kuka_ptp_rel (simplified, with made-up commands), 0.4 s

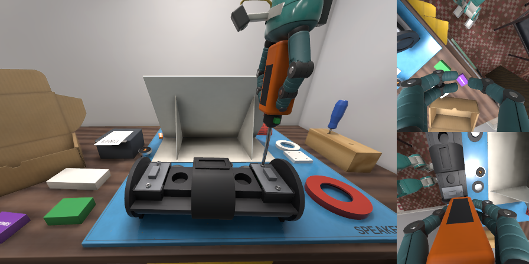R joints 89 64 -62 111 -81 98 -98, 416 -187 1038, 0 -2 -100, 97 -26 1, 35, tips 0 -29 145, 12 23 146, -12 24 146. L joints 75 83 -57 131 98 -89 16, 336 252 998, 1 -1 -100, -63 77 -1, 15, tips 0 17 129, 12 -15 131, -12 -15 131. Torso joints 483. Base. Head -9 23. Camera 200 -15 1075, 91 -15 -39, -16 -99 0

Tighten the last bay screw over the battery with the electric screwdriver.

R: PTP_REL {A1 0.45, A2 0.08, A3 0.29, A4 -0.29, A5 0.50, A6 0.49, A7 -0.14}
R: GRIP(20.5)
L: GRIP(15.0)
